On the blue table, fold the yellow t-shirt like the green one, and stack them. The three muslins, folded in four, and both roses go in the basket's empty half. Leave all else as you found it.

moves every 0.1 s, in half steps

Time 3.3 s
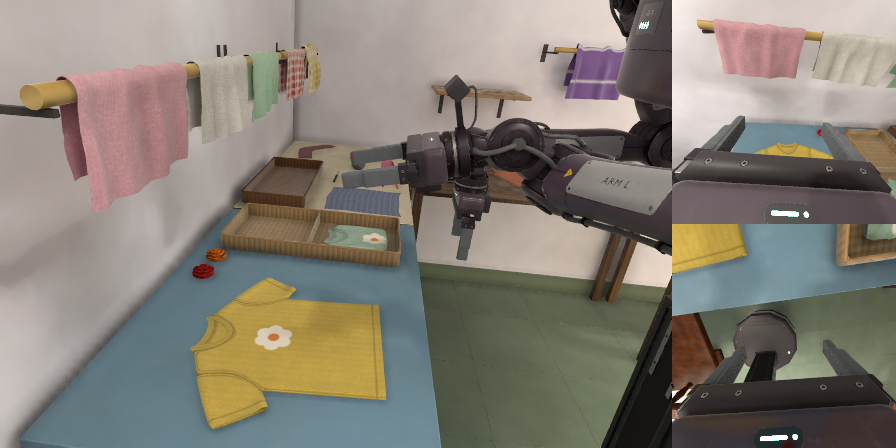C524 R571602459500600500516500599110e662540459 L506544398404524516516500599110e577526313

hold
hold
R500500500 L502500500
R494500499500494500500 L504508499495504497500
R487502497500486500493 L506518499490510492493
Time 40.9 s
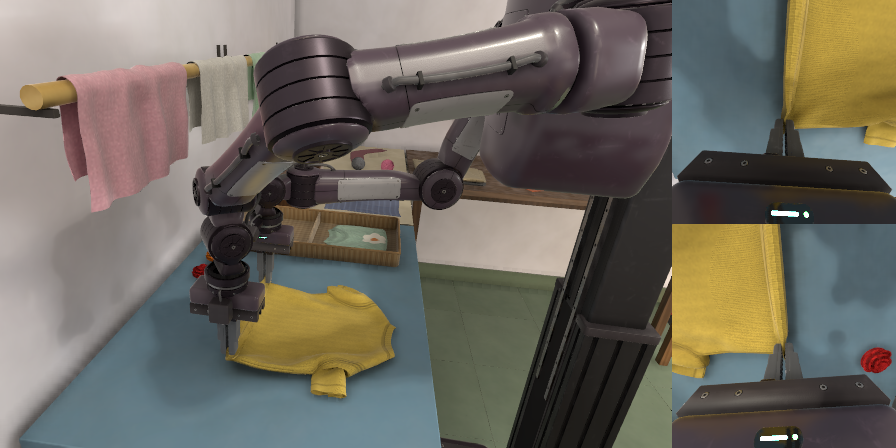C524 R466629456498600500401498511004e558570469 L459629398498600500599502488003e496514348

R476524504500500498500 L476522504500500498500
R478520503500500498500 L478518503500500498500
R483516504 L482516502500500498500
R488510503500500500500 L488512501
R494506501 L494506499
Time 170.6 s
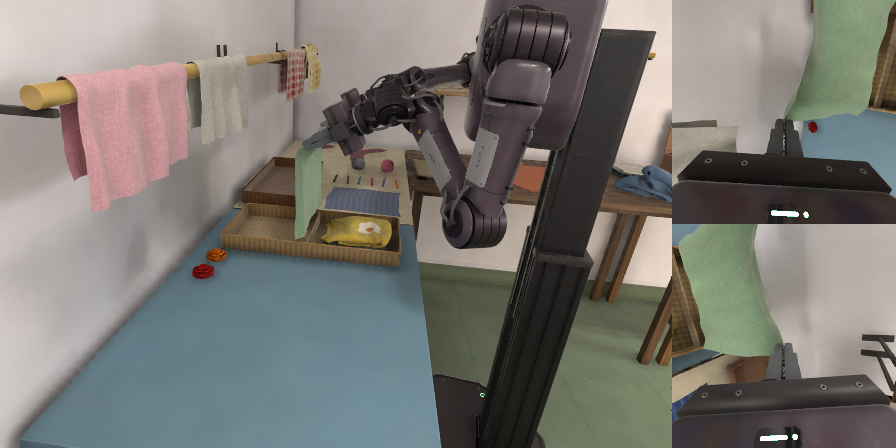C524 R493561553413550498450413507002e610521609 L484561497417550526550587493002e567575429

hold
hold
hold
hold
B495502502
B484507506
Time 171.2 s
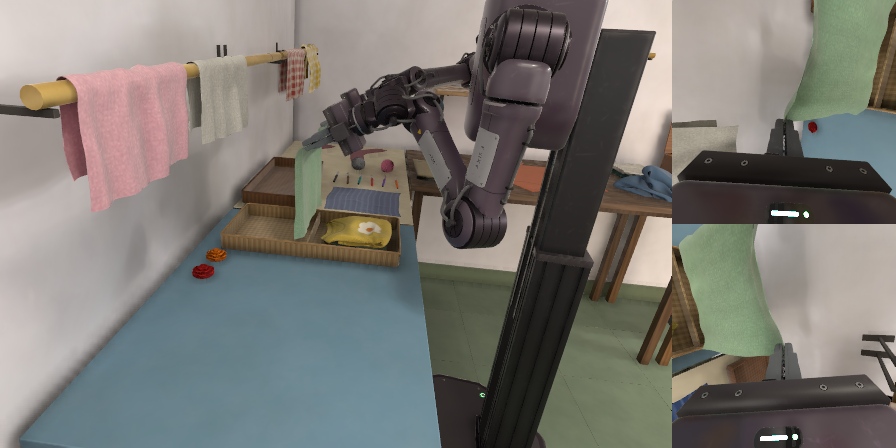C524 R492561553413550498450413507002e610521609 L484561497417550526550586493002e567575429

B471513511
B458518515
B450521518
B448522520
B450521520
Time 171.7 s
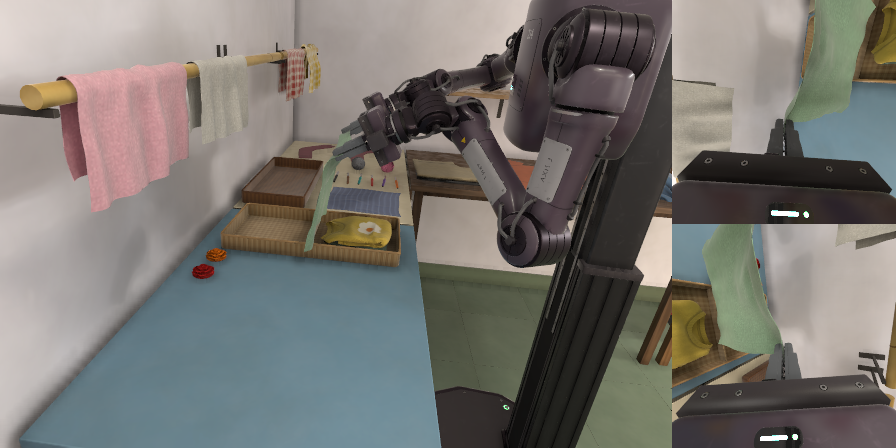C524 R509561531413549493450413504002e622521594 L504561475416549521550587496002e590575412

B456519518
B466516515
B478510509
B491504504
hold
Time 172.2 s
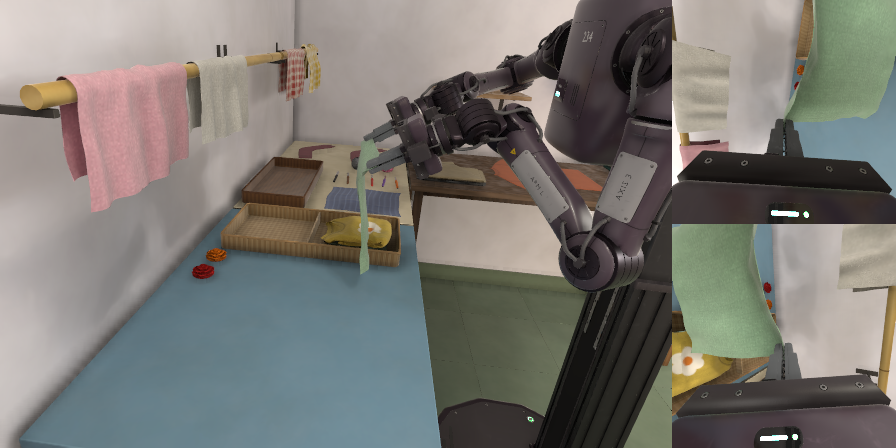C524 R521560514414549489450413501002e631521583 L519560457415549517550587499002e607575400

hold
hold
hold
hold
hold
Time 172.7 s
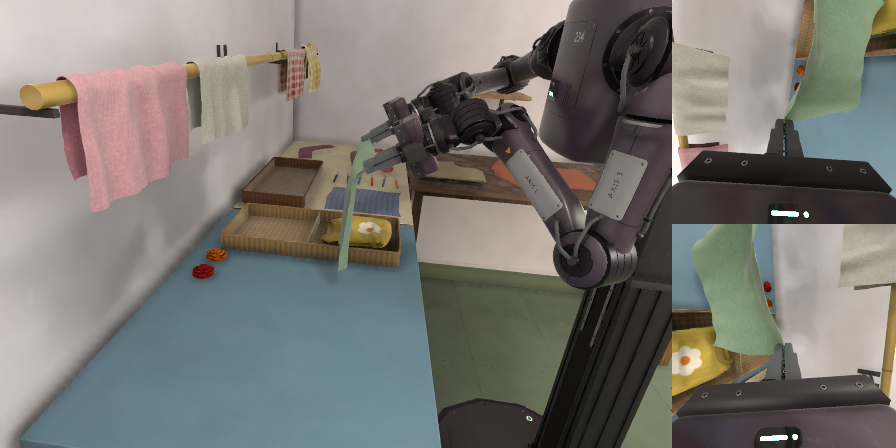C524 R519561515414549489450413501002e630521583 L517561458415549517550587499002e607575400

hold
hold
hold
hold
hold
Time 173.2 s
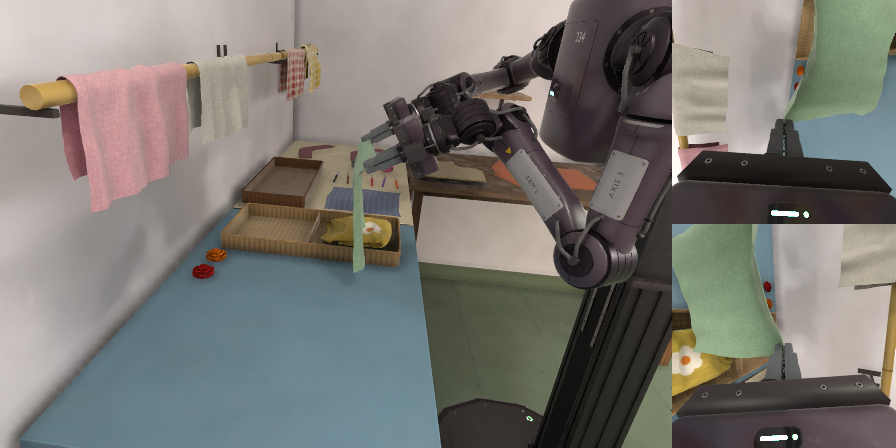C524 R519561515414550489450413501002e630521583 L517561459415550517550587499002e607575400

hold
R502500489 L502500489
R497500478500498500500 L501500477500498500500
R494500466 L500500465
R492500459500498500500 L498500457500498500500
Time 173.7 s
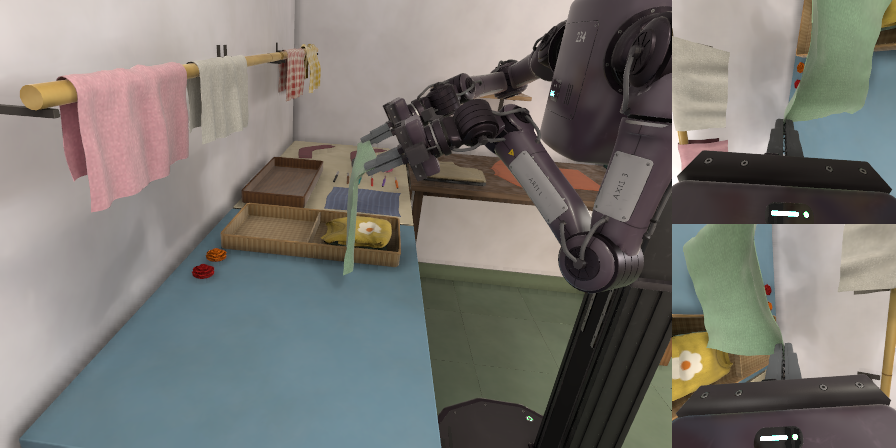C524 R519561511414549488450413501002e628525582 L517561454415550516550586499002e607575396

R493500454500496500500 L497500453500496500500e491496453
R493500454 L499500453500496500500e490492449
R492500457500498500500 L499500453500496500500e498492451
R492500457500496500500 L499502455500496500500e510494454
R494500456 L500500457e522494462
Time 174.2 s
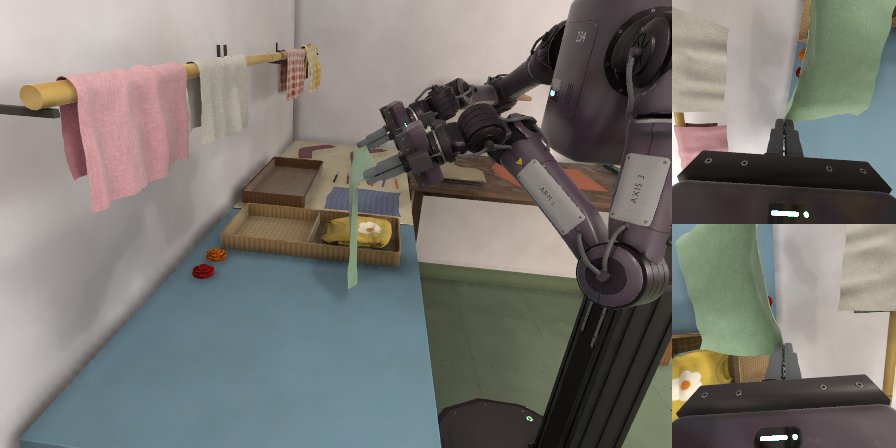C524 R516561499414549485450413500002e620536576 L516562442414550513550586501002e608574383

R494502456500496500500 L499500455500496500500e523492459
R494500456 L499500455e519486452
R491500455500498500500 L497500455500496502500e518484446
R491502455500496500500 L497500453e520480446
R494504458 L500502457500498500500e525478449
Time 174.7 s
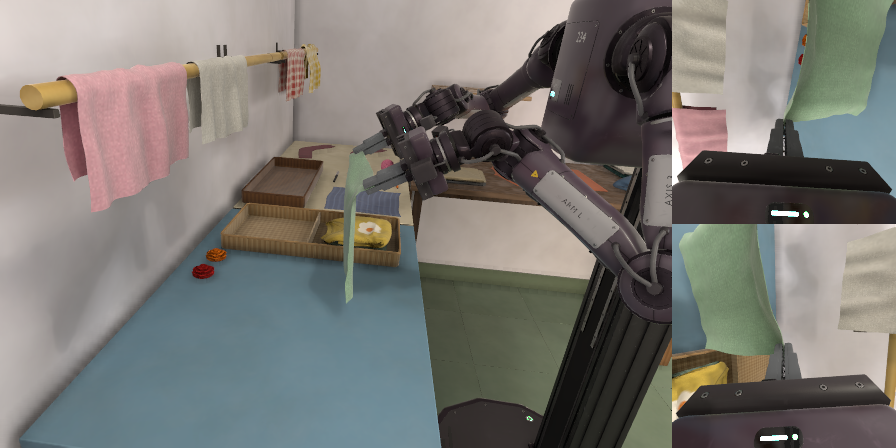C524 R513562487415549483450413498002e612544569 L515562430414549511550587502002e614570370

R503516470501498498500 L507516471499498496500e529480458
R513528485501498496500 L515530484501498496500e530482470
R517532494501500494500 L517532492501500496500e528486479
R515530494 L515528494499500496500e523490484
R511522495499500496500 L511520495499500496500
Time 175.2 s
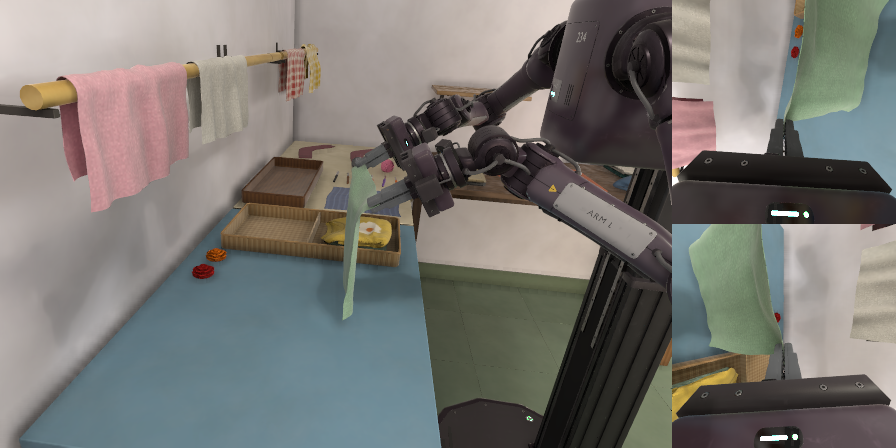C524 R515569483417553482447415497002e611546567 L518569425416553510553585502002e622565362

R507514496 L507514496
hold
R504500499
hold
hold
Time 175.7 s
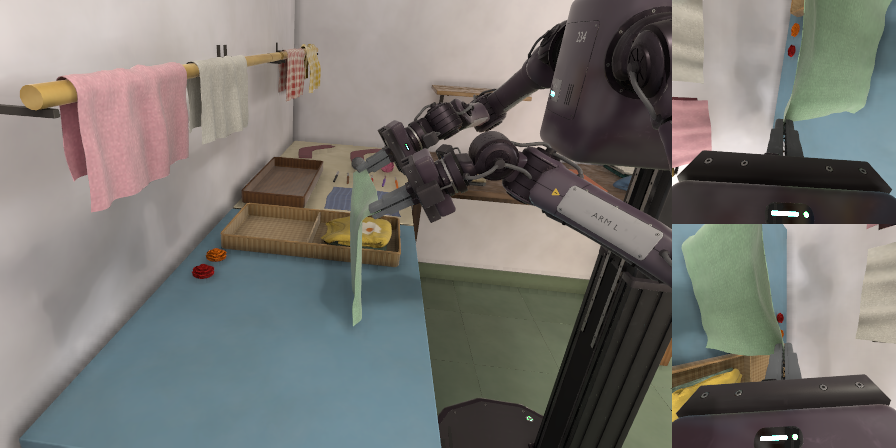C524 R516571482417554482446416498002e611546567 L518571424416554510554584502002e623564361

hold
hold
R502500500
L502498501
hold
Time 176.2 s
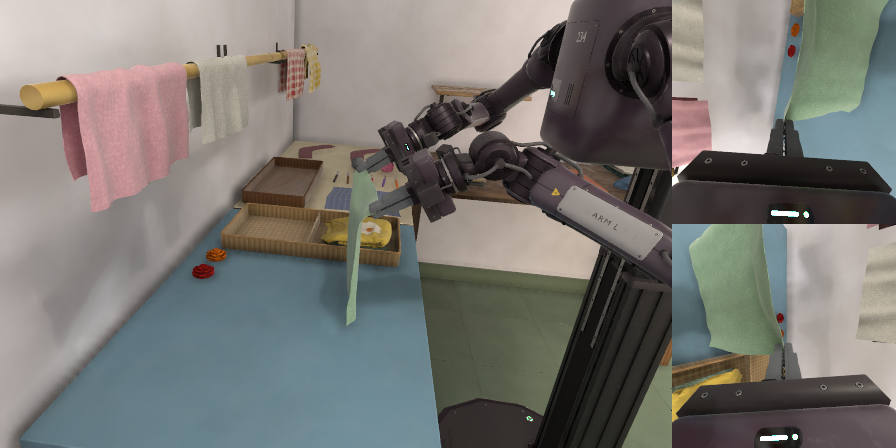C524 R516571482417554482446416498002e611546567 L518571425416554510554584502002e623564361

hold
hold
hold
hold
hold
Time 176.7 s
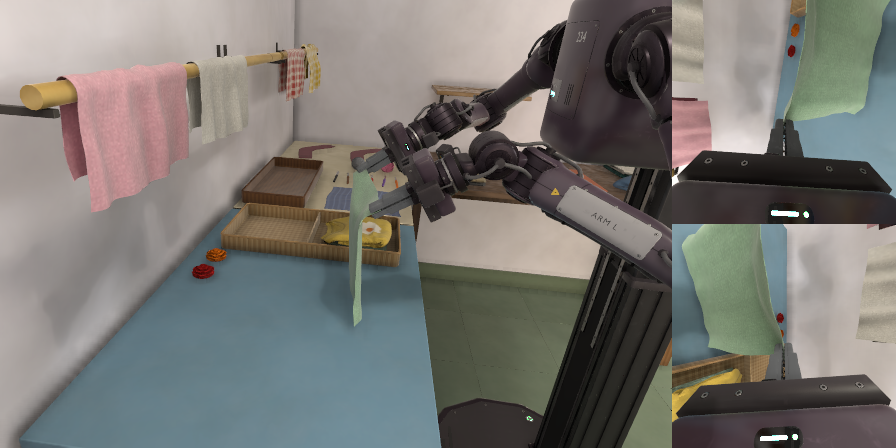C524 R516571482417554482446416498002e611546567 L518571425416554510554584502002e623564361

hold
hold
hold
hold
hold
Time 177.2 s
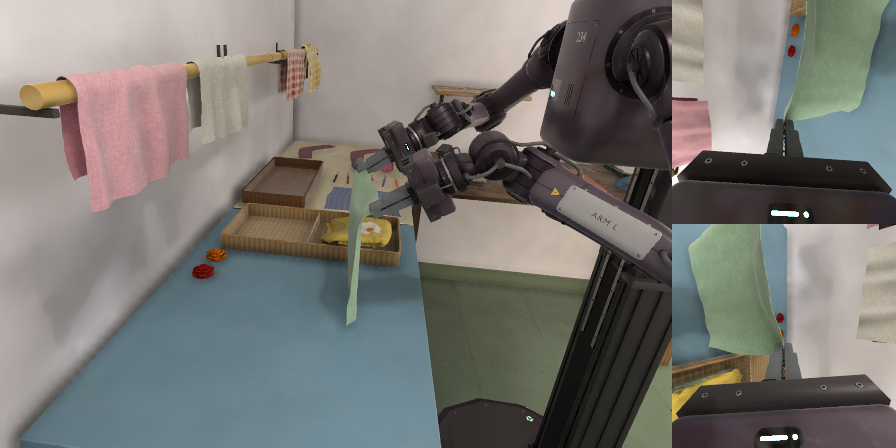C524 R516571482417554482446416498002e611546567 L518571425416554510554584502002e623564361

hold
hold
hold
hold
hold
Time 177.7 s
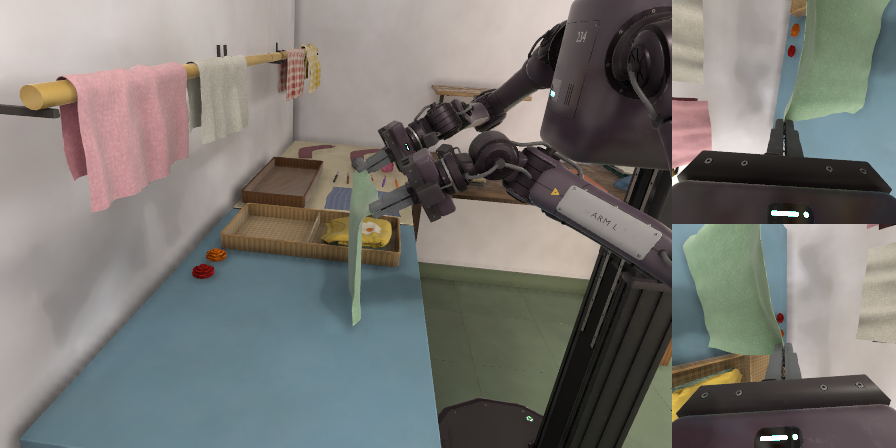C524 R516571482417554482446416498002e611546567 L518571425416554510554584502002e623564361

R502506500501500498500 L502508500501500498500
R502516500 L502516500
R498522499500500498500 L500522500500500498500
R494526499499500496500 L494524499500500498500
R485524499501500496500 L484522500501500496500
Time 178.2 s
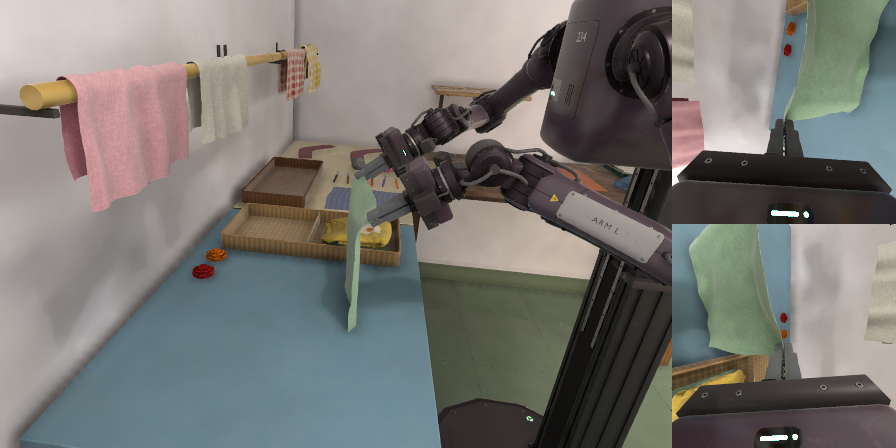C524 R515575482419555482444417498002e611547566 L518576425417555510556583503002e624564361

R477520497501500496500 L477518499501500496500
R472516496501500496500 L473516498501500496500
R473516498501500496500 L473516498501500496500
R473516500499500496500 L473516498499500496500
R475516498499500496500 L475518500499500496500
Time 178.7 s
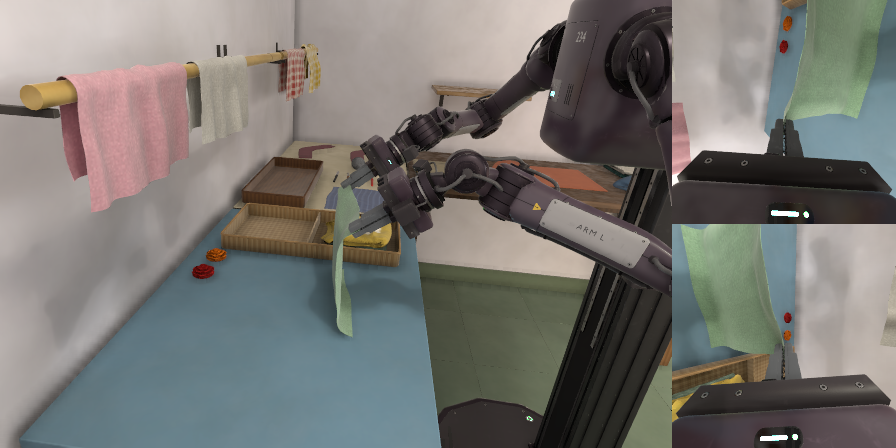C524 R507581482421559482441420497002e607550562 L510581424420559510560580503002e622566364

R475518498501500496500 L475518500501500496500
R475520500501500494500 L477520499501502496500
R477522499 L477522499501502496500
R477522499501500496500 L477522499501500496500
R477522499501500496500 L477520499501500496500
